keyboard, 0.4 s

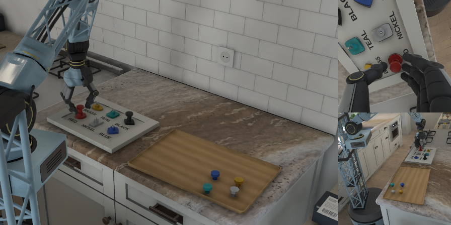R -348 927 1783, 1 100 0, -91 0 -41, 37, tips 0 -31 176, 30 28 178, 0 29 178, -30 29 178. Camera 1913, 1 47 88, 100 -2 0

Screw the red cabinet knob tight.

> a1 w1 q41
